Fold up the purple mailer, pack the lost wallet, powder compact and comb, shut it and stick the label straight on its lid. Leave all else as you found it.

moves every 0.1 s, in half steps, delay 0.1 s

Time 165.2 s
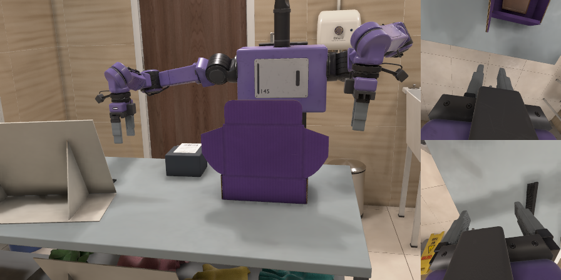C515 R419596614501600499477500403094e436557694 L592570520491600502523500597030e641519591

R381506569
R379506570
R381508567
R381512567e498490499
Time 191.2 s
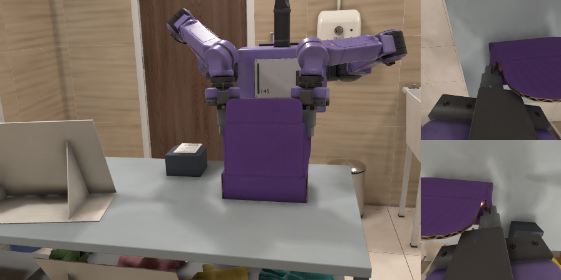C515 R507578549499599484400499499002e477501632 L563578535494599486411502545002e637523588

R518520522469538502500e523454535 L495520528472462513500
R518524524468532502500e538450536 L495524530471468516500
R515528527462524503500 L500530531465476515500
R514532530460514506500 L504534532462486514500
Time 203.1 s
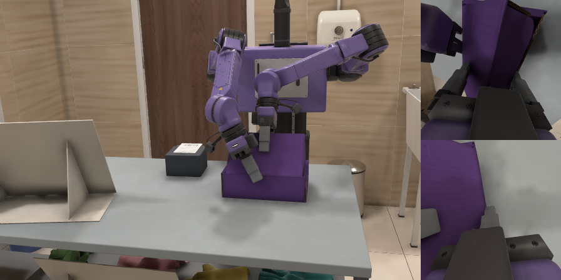C515 R529607531543588479476489404000e516518614 L537597557490591460522542588084e622519589

R500504502 L504526507535498491490
L506528517548498488495
L505524519554498486500e485544489
R500500500 L505518521555500488508
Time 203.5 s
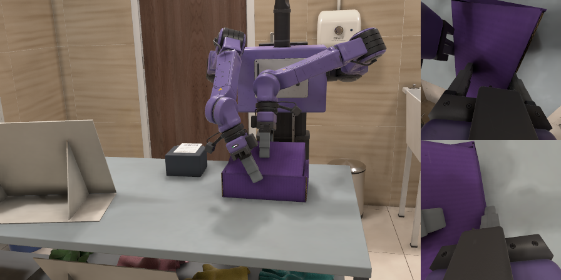C515 R529608531543588480476490404000e516518614 L538600559494597475523526594072e620522589

R499490496 L505520521551500489500
R498480490 L504522516547500490508
R497464486 L502520510539500490500
R497456488 L501516506533500492500
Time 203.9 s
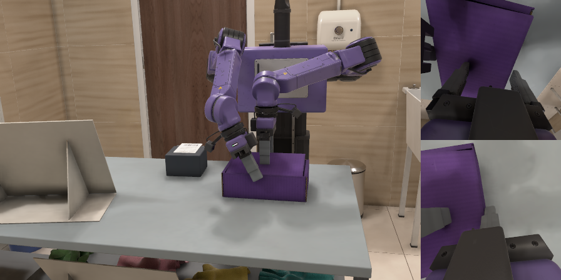C515 R529606531543588480476490403000e516518614 L538603561500600501524499597087e617529587

R498462492 L501514504
L501504504
R500494500 L501480504506500499500
L501456504504500499503
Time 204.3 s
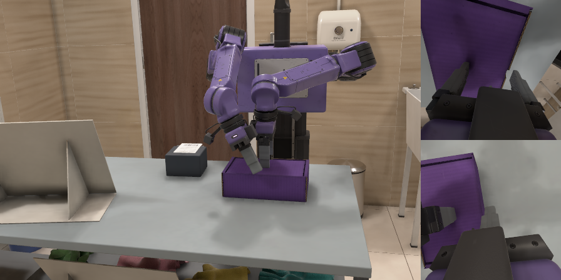C515 R529600530543588480476490403000e516516615 L539603562503599511524489596087e613532587

L500452502
hold
hold
hold
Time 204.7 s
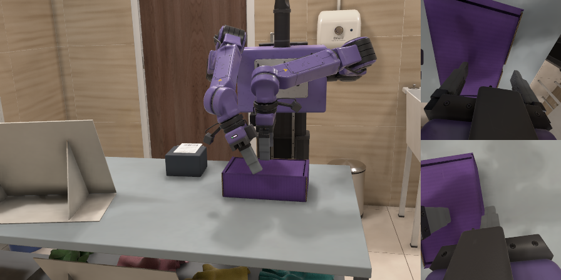C515 R529600530543588480476490403000e516516615 L539597562503599512524487596090e613528588

hold
hold
hold
R473468509496498499500e482472511 L510474498498500500460e514492499
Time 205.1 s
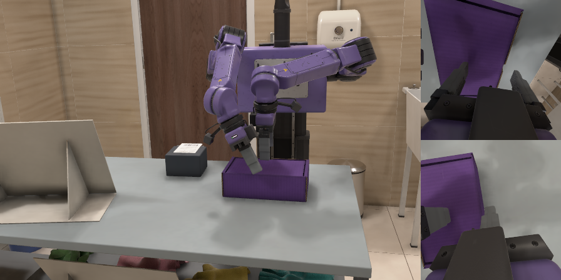C515 R528601529543588480476490403000e516516615 L539597562503599513524487596090e613528588

R444440516492496500500e469444524 L521450493494500501460e528476503
R413424530480494501500e451418541 L537434482492500502460e544468501
R400436546471490501500 L546438476490502502460
R392454556463486501500 L557456463492502502465
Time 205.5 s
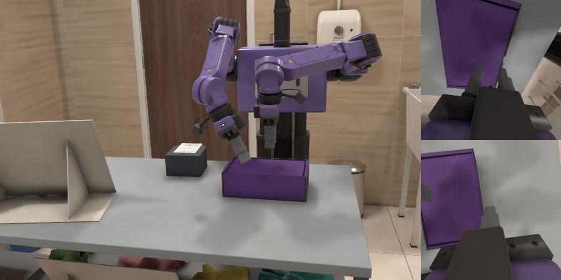C515 R519592532544587475478483404000e512509618 L542590560502600510524490597020e617525588

R390470561461484502500 L562472451492502502500
R390482563461484502500 L564486445492500502500
R389488565461484502500e378456572 L564494443492500502500
R389488565459484502500e367472577 L564498445490500501500e549508498
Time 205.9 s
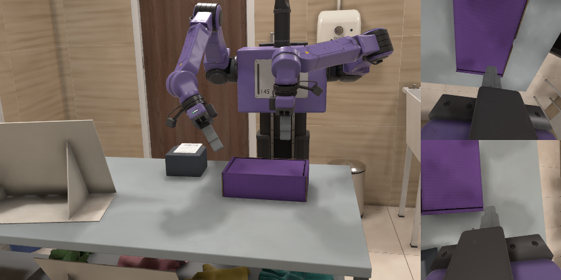C515 R500587542546579460486462409000e498496629 L553585552501600505525495597000e625522588

R389488567459484502526e362488584 L564498445490500501500
R390490569459484502500e368502591 L564498445490500502500
R392492571461484502500e377514595 L562500445492502502500
R397494575462486503500e401516589 L546500460
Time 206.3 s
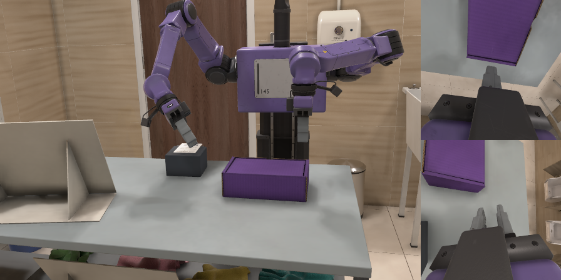C515 R481585553550568446494441420026e475493642 L563584543500600499525501597000e634524588

R403494582461486502500e425514579
R409496591459484502500e447512567
R416500600459484502500e459512558
R425502605459484502500e467512550
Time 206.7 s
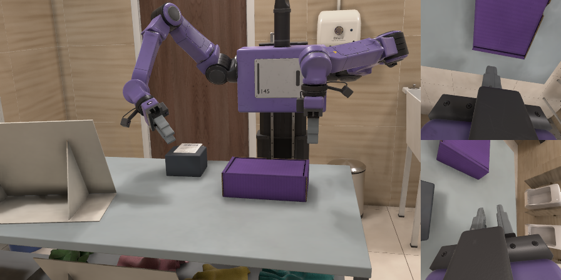C515 R465584567554555437502424435026e460495656 L568584539499600498526502597000e637525588

R433502610459484502500e471512542
R442504614459484502500e474514535
R449506618459484502500e474518529
R461506623459484500500e475522525
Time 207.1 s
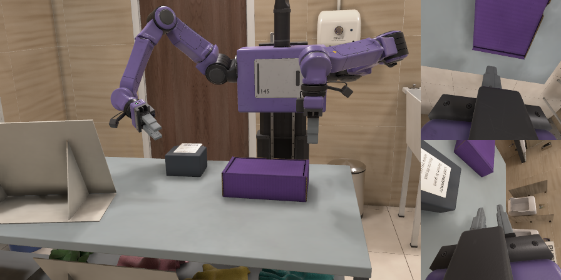C515 R454584586559540430508411455026e455497665 L568584539499600498526502597000e637525588

R474508626461484500500e476524520
R495510627461484500500e478524518
R515512626463486501500e479522514
R539514620471490501500e493508496
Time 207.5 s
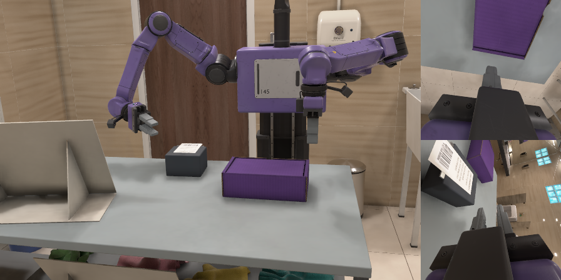C515 R450586607565524428511403478026e451500669 L568584539499600498526502597000e637525588

R555514614e506498476
R571520604e514494459
R581528591e507502469
R577552561
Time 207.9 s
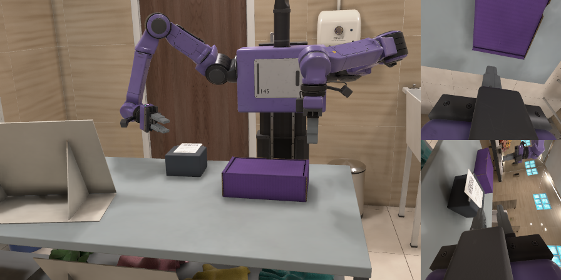C515 R459589626567517428512401488026e451501667 L568584539500600498526502597000e637525588

R566570531
R542562510
R521536501502498500500
hold
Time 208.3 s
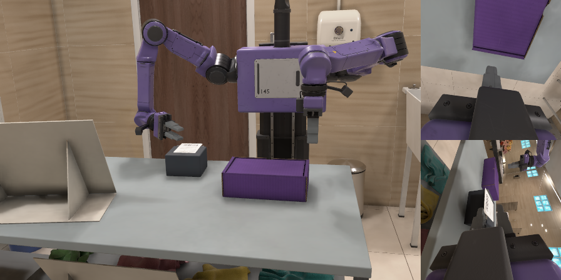C515 R469599631567516428511401488026e447507665 L568584539500600498526502597000e637525588

hold
hold
hold
R523518476495500495500
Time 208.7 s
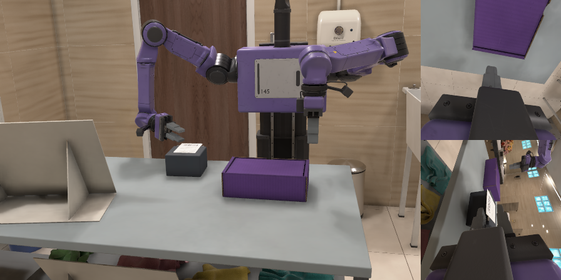C515 R470599631568517429512401488026e447508665 L568584539499600498526502597000e637525588

R544534452492500492500
R552536444491500490500
R539522457
R521508476
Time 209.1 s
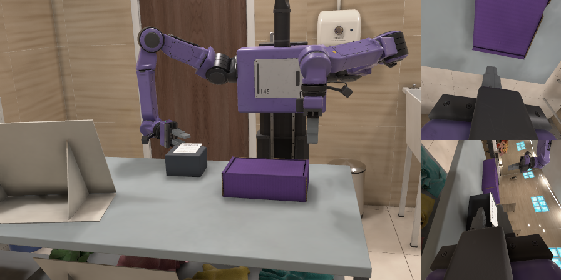C515 R476604624569511428507401492026e443513665 L568584539499600498526502597000e637525588

hold
hold
hold
R500500500
R500500500500500500474
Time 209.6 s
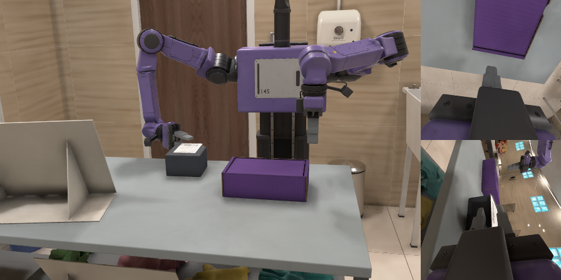C515 R478605623569511428507401492026e443515664 L568584539499600498526502597000e637525588

hold
hold
hold
R500496500
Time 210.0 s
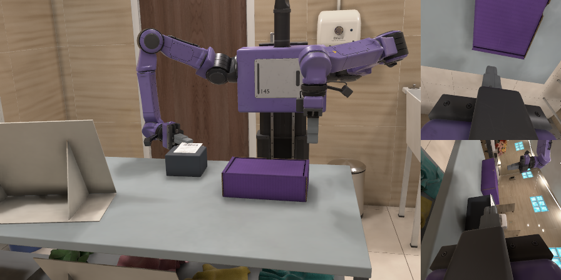C515 R478604623569510428507401493000e443515664 L568584539499600498526502597000e637525588

R500482500
R497456505
R490426511500500502500
R489424515
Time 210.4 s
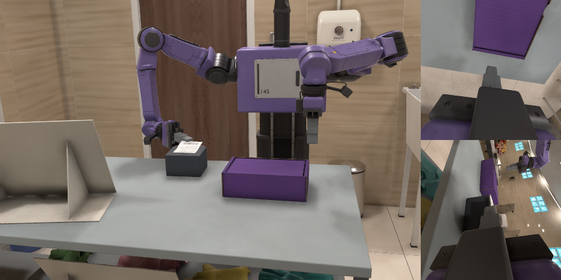C515 R477602622569510428507401492000e444512664 L568584539500600498526502597000e637525588

R492448510
R497478505
R498494500
hold
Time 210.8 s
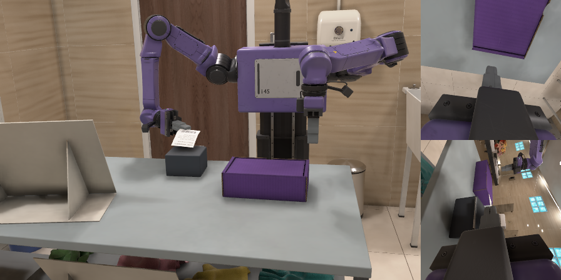C515 R476592624568511428508401492000e450503664 L568584539499600498526502597000e637525588

hold
R518484466
R536470431500502500500
R552462402e550462452
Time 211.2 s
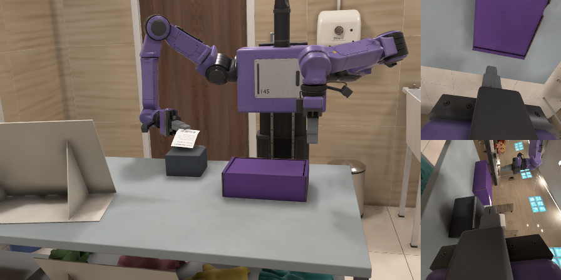C515 R476591624569511428507401492000e450502664 L568584539500600498526502597000e637525588

R560464394
R566472395500502500500
R571480398500504500500
R574488401
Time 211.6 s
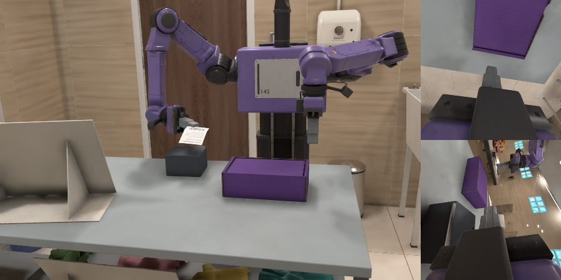C515 R486586607568511428507401492000e459497656 L568584539499600498526502597000e637525588

R577496404
R583502405500504500500e544504437
R589506410 L496500501
R594510416 L475502506
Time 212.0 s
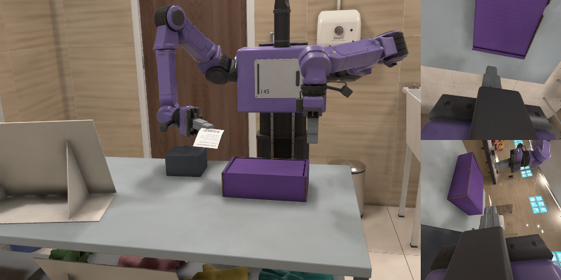C515 R498584590567510427507401492000e465496647 L568584539500600498526502597000e637525588

R599514426500504500500 L452504514498498500500
R603518435 L431504520
R607522440 L425504521
R610524445 L423504521
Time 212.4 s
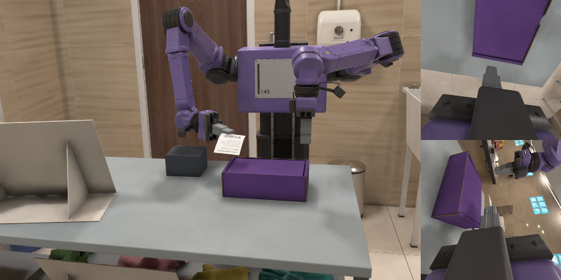C515 R515586577566510426507401492000e473499637 L562585541499600497525503597000e632524588

R607524450502504501500 L429506520e442506500
R578518466 L450504515
L473502507
R514502497500500500500
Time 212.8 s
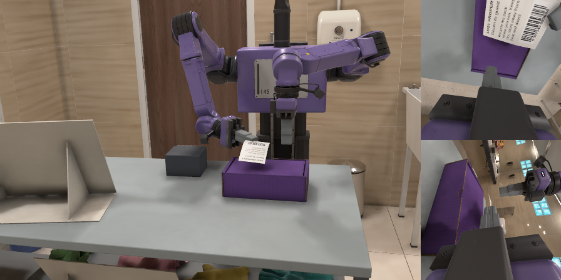C515 R532590568565511425507401492000e481503628 L550586544500600497525503597000e622525588

R502500501
hold
hold
hold
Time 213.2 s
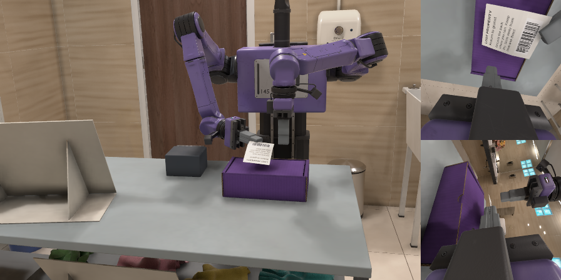C515 R534590568565511425507401492000e482504627 L548586544499600497525503597000e621525588

hold
L502500501
hold
hold
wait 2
